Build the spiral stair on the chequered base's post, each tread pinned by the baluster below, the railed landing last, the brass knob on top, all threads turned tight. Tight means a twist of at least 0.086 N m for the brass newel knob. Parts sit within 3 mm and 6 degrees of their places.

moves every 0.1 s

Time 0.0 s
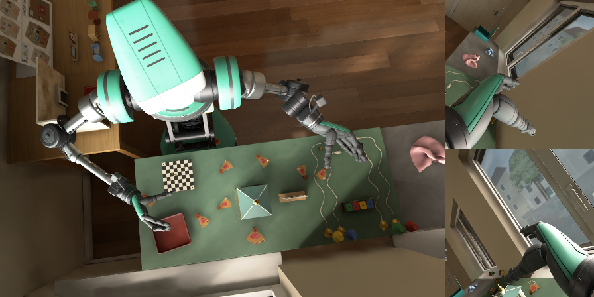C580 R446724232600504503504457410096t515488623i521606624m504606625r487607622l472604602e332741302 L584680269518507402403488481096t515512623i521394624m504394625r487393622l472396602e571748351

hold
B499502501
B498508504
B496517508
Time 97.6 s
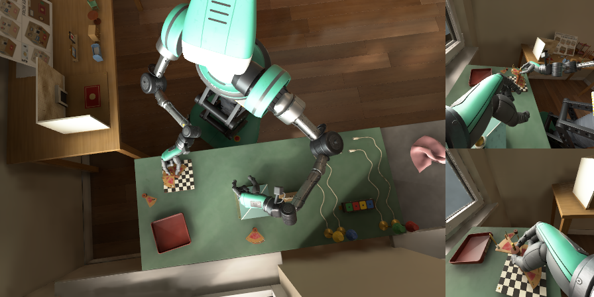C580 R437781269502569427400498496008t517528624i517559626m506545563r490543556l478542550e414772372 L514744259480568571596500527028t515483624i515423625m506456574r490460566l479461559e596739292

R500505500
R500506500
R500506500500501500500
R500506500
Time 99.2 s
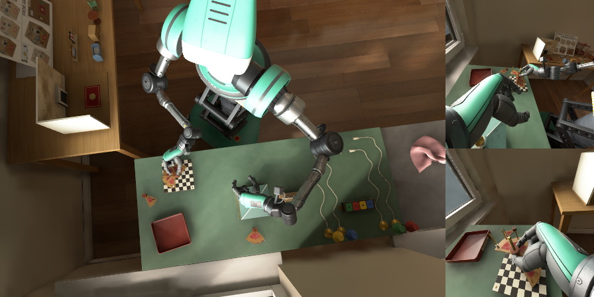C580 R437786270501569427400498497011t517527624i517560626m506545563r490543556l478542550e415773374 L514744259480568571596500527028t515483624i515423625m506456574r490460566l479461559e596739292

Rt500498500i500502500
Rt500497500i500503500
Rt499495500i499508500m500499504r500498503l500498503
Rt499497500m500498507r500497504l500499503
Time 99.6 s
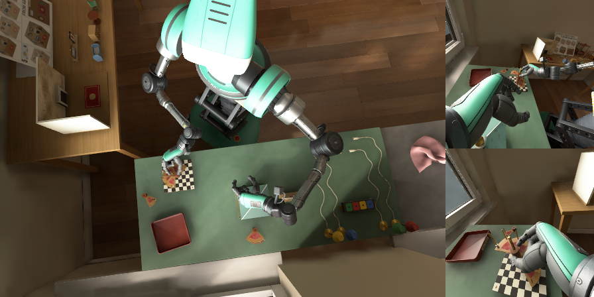C580 R437786270501569427400498497017t516523624i516566626m506544565r490542558l478541552e415773374 L514744259480568571596500527028t515483624i515423625m506456574r490460566l479461559e596739292

Rt499500500i499505500m500499508r500498507l501498506
R500498501t499501500i499503500m500500506l501499503
R499490510t499495500i499507500m500500502r500500504l500500502e493497503
R497482520500499500500t499489500i499512500m500500502l500500502e487496509
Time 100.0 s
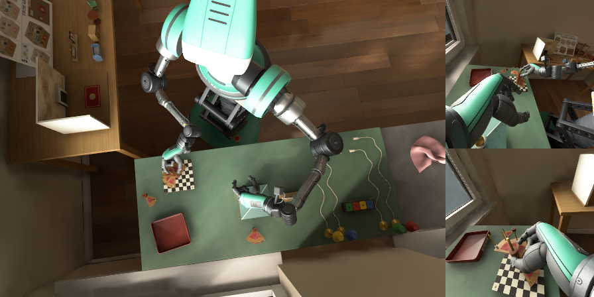C580 R437784272501569427400498497023t515520624i515573626m506543572r490540564l478540556e414773374 L514744258480568571596500527028t515483624i515423625m506456574r490460566l479461559e596739292

R489476529500496500500m500500502r500500502e478494523
R477477531500491500500r500500502e469490537
R460485519499484499500l500500502e460482549
R447495502499479499500e459475552 L499500500
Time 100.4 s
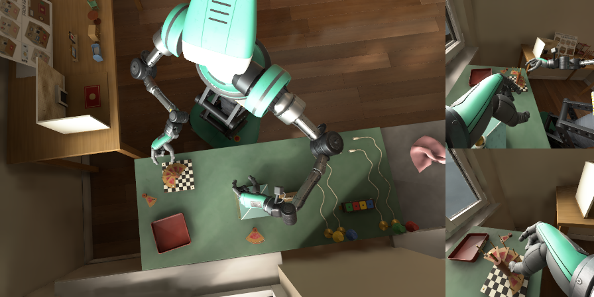C580 R426777282513568428402499480035t515512624i515581626m506543574r490540566l478540559e403769387 L514744259480568571596500527028t515483624i515423625m506456574r490460566l479461559e596739292

R443500483498480499500e468473536
R447503470498483499500e480477516
R455513463498486499500e491486498
R461524462499489499500m500500501l501499500e498493488
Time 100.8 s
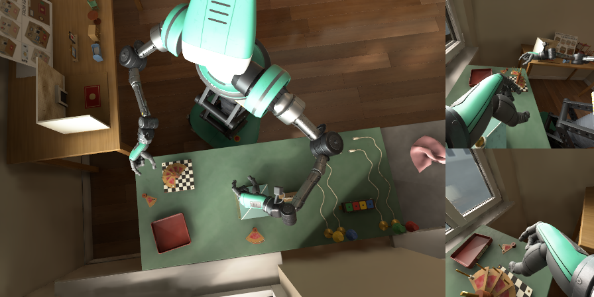C580 R407780270531566432409499458035t515512624i515581626m506543574r490540566l478540559e393760396 L514744258480568570596500527028t515483624i515423625m506456574r490460566l479461559e596739292

R465534462499491499500e502498480
R468538464499492500500
R473538468499493500500
R478535473500494500500
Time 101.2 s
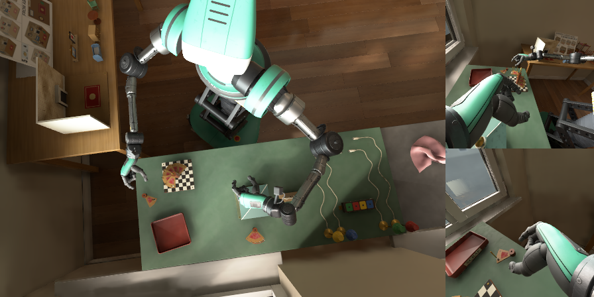C580 R395794257539565435414500448035t515512624i515581626m506543575r490540566l479539559e395759387 L514744258480568571596500527028t515483624i515423625m506456574r490460566l479461559e596739292

R485530482
R492525490500499500500
R497516496
hold
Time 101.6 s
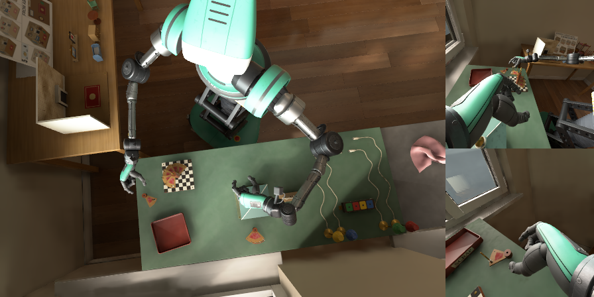C580 R392802253541565436416500446035t515512624i515581626m506543575r490540566l479539559e397760381 L514744258480568571596500527028t515483624i515423625m506456574r490460566l479461559e596739292

hold
hold
hold
R503504495t500503500i500497500
R506509491t500505500i500495500
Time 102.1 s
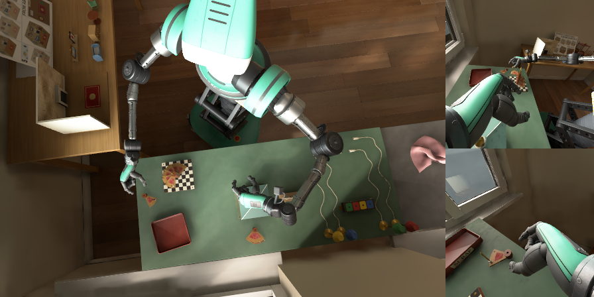C580 R392804252541565436415500447033t515513624i515580626m506543575r490540566l479539559e398760380 L514744258480568570596500527028t515483624i515423625m506456574r490460566l479461559e596739292

R509513487
R509513487t500504500i500494500
R508512488t500504500i500493500
R506510490t500504500i500493500
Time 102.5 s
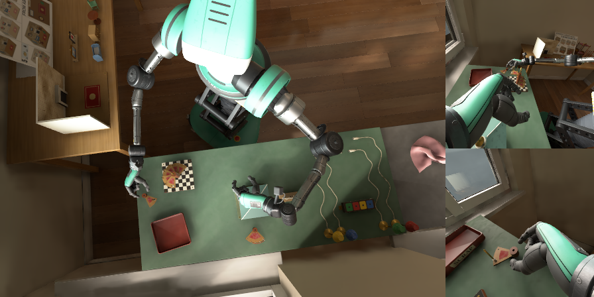C580 R395808247541565436415500447025t515518624i515574626m506543575r490540566l479539559e403762374 L514744258480568571596500527028t515483624i515423625m506456574r490460566l479461559e596739292

R505507492t500504500i500493499
R504504495t500504500i500493499
R501502498t500504500i500494500
R500501499t500504500i500496500
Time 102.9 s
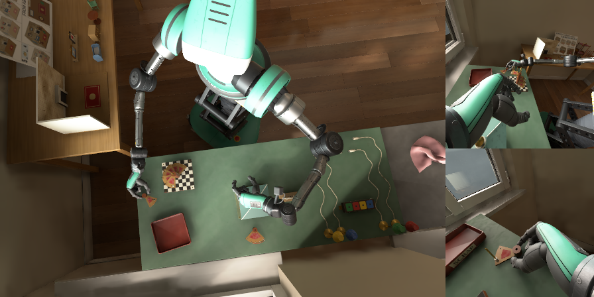C580 R397811244540565436415500447016t515523624i515565625m506543575r490540566l479539559e405763372 L514744258480568571596500527028t515483624i515423625m506456574r490460566l479461559e596739292

Rt500505500i500495500
Rt500505500i501495500
Rt500505500i501495500
Rt500501500i500498500
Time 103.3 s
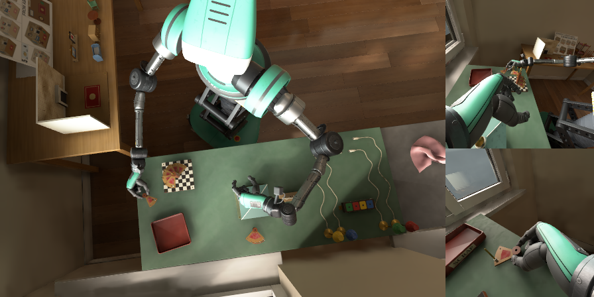C580 R397811244540565436415500447010t515527625i516561626m506543575r490540566l479539559e405763371 L514744258480568571596500527028t515483624i515423625m506456574r490460566l479461559e596739292

Rt501507498i501493497m500500498r500500499l500501499
Rt501514496i502487495m500500497r500500497l500500498
Rt502518495i503484494m500500497l501500497
Rt501517495m500500497r500500497l501500497
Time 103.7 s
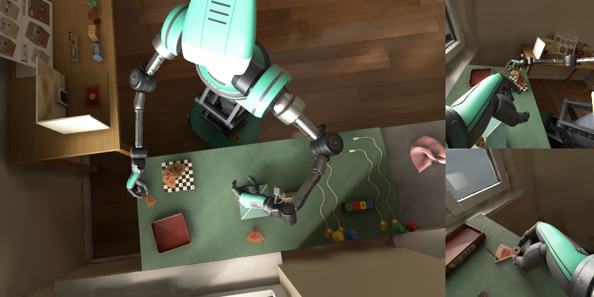C580 R397811244540565436415500447008t516528624i516559625m506543572r490540563l479539557e405763371 L514744258480568571596500527028t515483624i515423625m506456574r490460566l479461559e596739292

R500498501t501517495i502484495m500500497r500500497
R501486501m500500497r500500497l500500498e493495504
R503472502i502484494m500500497r500500497l500500498e489492507
R508459504500502500500e488492510
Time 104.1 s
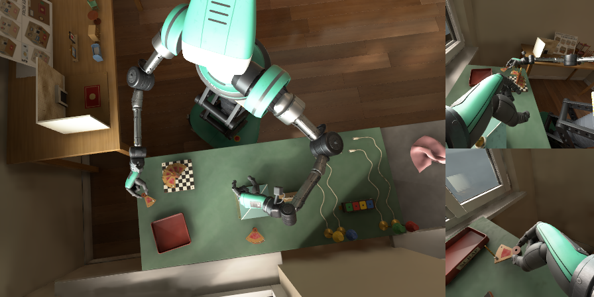C580 R397804245540565436415500447008t516528624i516559625m507544568r491540560l479539554e403761373 L514744258480568571596500527028t515483624i515423625m506456574r490460566l479461559e596739292

R512452507500504500500m500500497r500501497l500501498e488493511
R515446509500505500500
R516443510501505500500m500500497l500501498
R517442510501505500500r499501498
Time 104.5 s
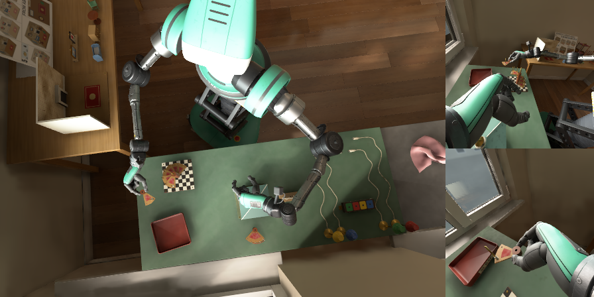C580 R403785248536566434412500452008t515528624i516559625m507544565r491541558l479540552e398759377 L514744258480568571596500527028t515483624i515423625m506456574r490460566l479461559e596739292

R519443511501505500500e492487499
R527451515501507500500m500501498r499501499l500501499e496490497
R536462520501510500500e501496493
R546479526502514499500e509506490
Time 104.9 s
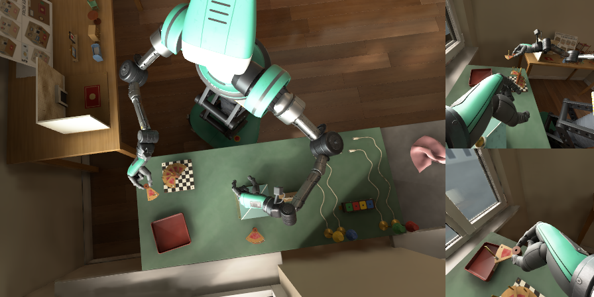C580 R413765254528567431408500462008t516528624i516559625m507544563r490542556l478541551e397755376 L514744258480568571596500527028t515483624i515423625m506456574r490460566l479461559e596739292

R550493529502516499500e515511486
R549500527502515500500e519512484
R543503524502513500500e520511483
R533507519501510499500e518510486
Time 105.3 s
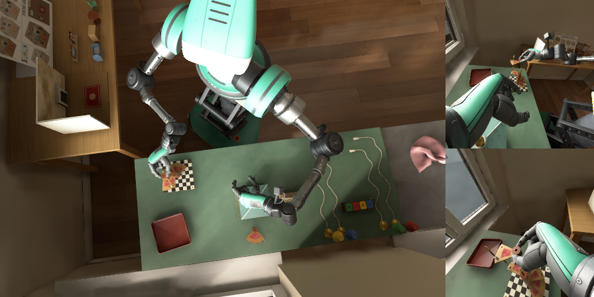C580 R433764266513568428401501484008t516528624i516559625m507545563r490542556l478541551e403760370 L514744258480568571596500527028t515483624i515423625m506456574r490460566l479461559e596739292

R524510513501508499500
R513508507
hold
R501501500
hold
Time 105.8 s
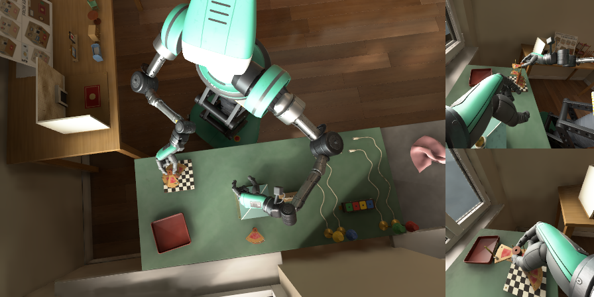C580 R437766269509569428401502489008t516528624i516559625m507545563r490542556l478541551e407762368 L514744258480568571596500527028t515483624i515423625m506456574r490460566l479461559e596739292

hold
R500502500500499501500
R500505500499498501500
R500506500498497501500
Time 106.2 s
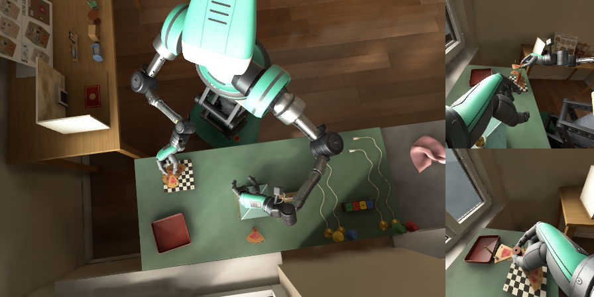C580 R437768268510568428401501487008t516528624i516559625m507545563r490542556l478541551e407763368 L514744258480568571596500527028t515483624i515423625m506456574r490460566l479461559e596739292

R500506500
R500505500
R500505500
R500505500
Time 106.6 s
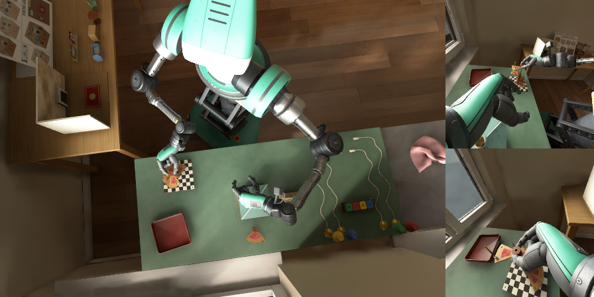C580 R437770268511568427401500486008t516528624i516559625m507545563r490542556l478541551e407763370 L514744258480568571596500527028t515483624i515423625m506456574r490460566l479461559e596739292

R500506500
R500506500
R500506500
R500505500
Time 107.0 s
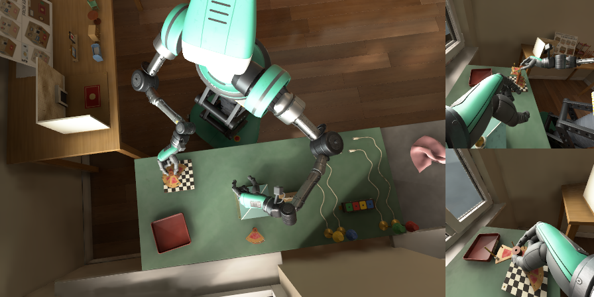C580 R437772268511568427401500486008t515528624i516559625m507545563r490542556l478541551e407764371 L514744259480568570596500527028t515483624i515423625m506456574r490460566l479461559e596739292

R500505500
R500506500 L500500500
R500506500
R500506499
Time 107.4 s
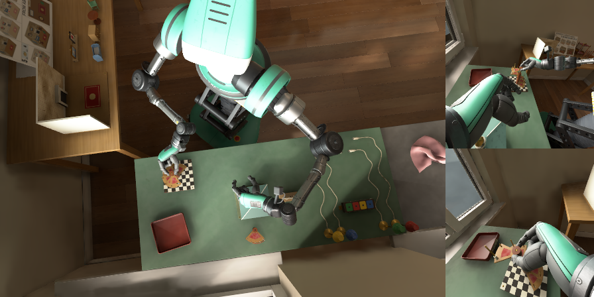C580 R437775268511568427401500486008t515528624i516559625m507545563r490542556l478541551e407765372 L514744258480568571596500527028t515483624i515423625m506456574r490460566l479461559e596739292

R500505499
R500505500e498499501
R500506500
R500506499
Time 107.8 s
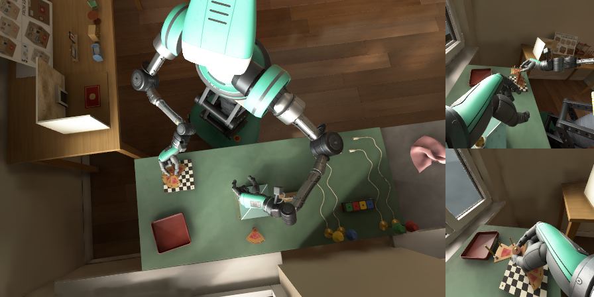C580 R437777268511568427401500486008t515528624i516559625m507545563r490542556l478541551e407765372 L514744258480568571596500527028t515483624i515423625m506456574r490460566l479461559e596739292

R500506499500499500500
R500506500
R500506500
R500506499
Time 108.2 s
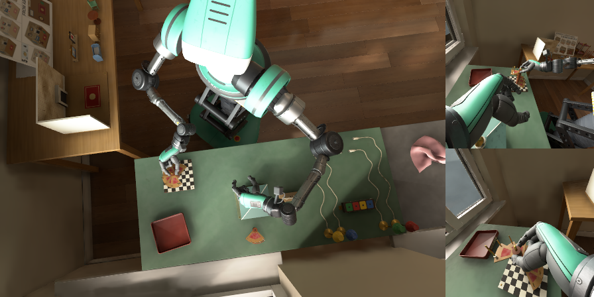C580 R437779268511567427401500485008t515528624i516559625m507545563r490542556l478541551e407766373 L514744258480568571596500527028t515483624i515423625m506456574r490460566l479461559e596739292

R500506499
R500506500
R500506500
R500505499
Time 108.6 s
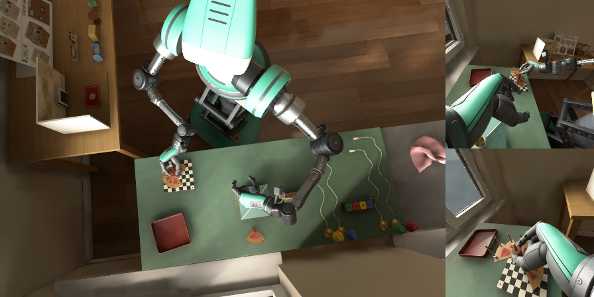C580 R437782268511568427401500485008t515528624i516559625m507545563r490542556l478541551e407767374 L514744258480568571596500527028t515483624i515423625m506456574r490460566l479461559e596739292

R500503499
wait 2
R500501500t501515496i502488496r500501500
Rt501506499i501495499
Rt500499500i500501500r500499500
Rr500499500
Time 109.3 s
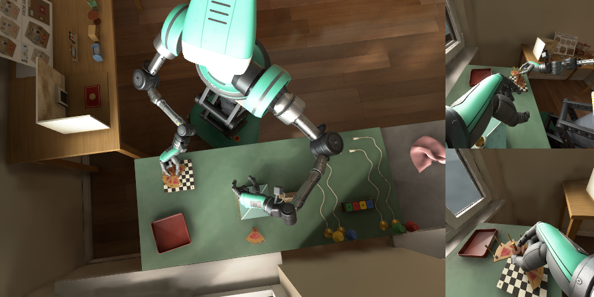C580 R437782269511567427401500485010t516527625i516560625m507545563r490542556l478541551e407767374 L514744259480568571596500527028t515483624i515423625m506456574r490460566l479461559e596739292

Rt499498500i499501500
Rt500498500i500502500
Rt500496500i500505500m500500501l500500501
Rt500497500i500507500m500500502r500498503l501498503
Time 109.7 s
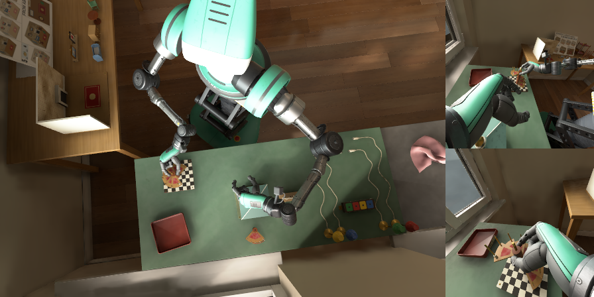C580 R437782268511568427401500485014t516524625i516562625m507545563r490541556l478541551e407767374 L514744258480568571596500527028t515483624i515423625m506456574r490460566l479461559e596739292

Rt499499500m500499507r500499506l500498505
R500499501t499502500r500500505l500499503
R499493508t499497500i499506500m499500506r500500503l500499505
R497484518t500494500i500508500m500500502r500500502
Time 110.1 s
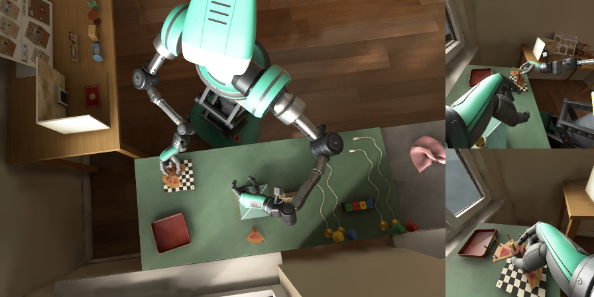C580 R437780270511567427401500485020t515522625i515571625m506544570r490540562l478539557e407767375 L514744258480568571596500527028t515483624i515423625m506456574r490460566l479461559e596739292

R494471526i500507500m500500502r500500502l501500503e485492512
R490462530i500504500m500500502r500500502l501500502e482487512
R486453526m500500503r500500502e482484509
R483447519501499500500r500500502e484482505
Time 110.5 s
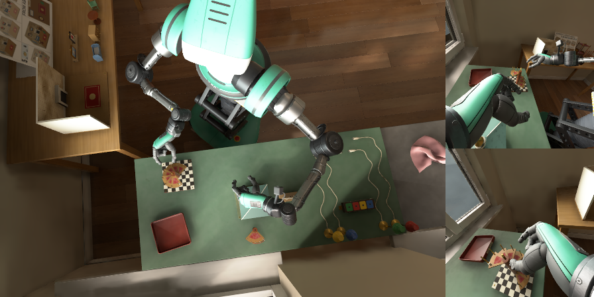C580 R433764281511567427401500485027t515518625i515576625m506544573r490540565l479539560e400763380 L514744259480568571596500527028t515483624i515423625m506456574r490460566l479461559e596739292

R480443514m500500502e485479500
R480441513500498500500e485478498
R480442513e486477497
R480442513e488476496
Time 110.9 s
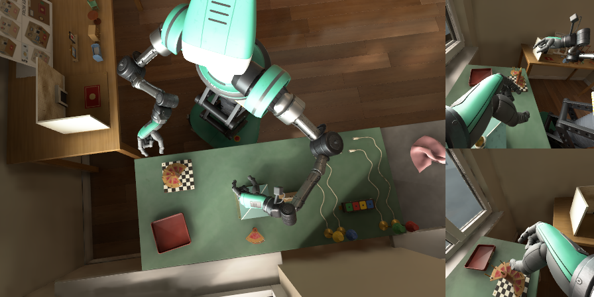C580 R425740287513568427402500482027t515517625i515576625m506544574r490540566l479539560e394754379 L514744258480568571596500527028t515483624i515423625m506456574r490460566l479461559e596739292

R479442513500499500500e489475495
R479443514e490475495
R473452518500498501500e488480506
R464464524500498501500e486487523
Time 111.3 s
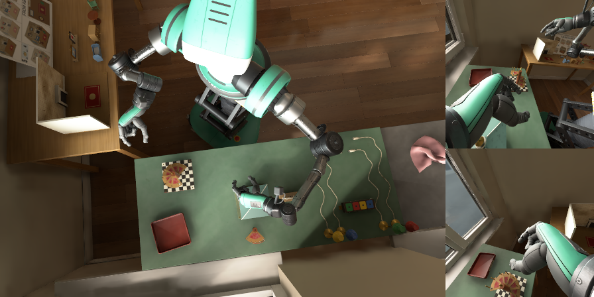C580 R417721292514568428402500481027t515517625i515576625m506544574r490540566l479539560e390744379 L514744258480568571596500527028t515483624i515423625m506456574r490460566l479461559e596739292

R454481530500497500500e486498542
R449491533500497500500e489504554
R448501534500497501500e493508561
R449508534500498501500e499508564
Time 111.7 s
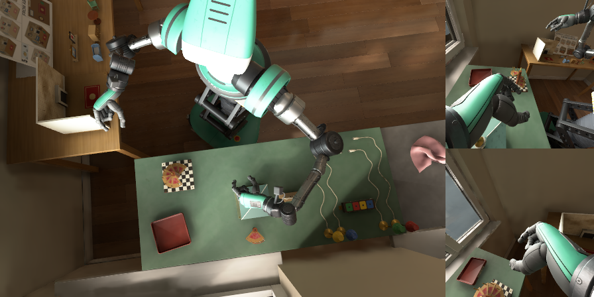C580 R395716307518568429403499476027t515517625i515576625m506544574r490540566l479539560e385745399 L514744259480568571596500527028t515483624i515423625m506456574r490460566l479461559e596739292

R453519531500498500500
R457529528500498500500
R462534525500498501500
R466533522500498501500
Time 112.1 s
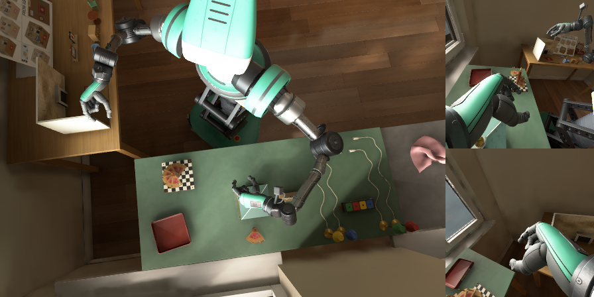C580 R378728318520568429404499472027t515517625i515576625m506544574r490540566l479539560e390749424 L514744259480568571596500527028t515483624i515423625m506456574r490460566l479461559e596739292

R472527518
R479522514
R487514509
hold
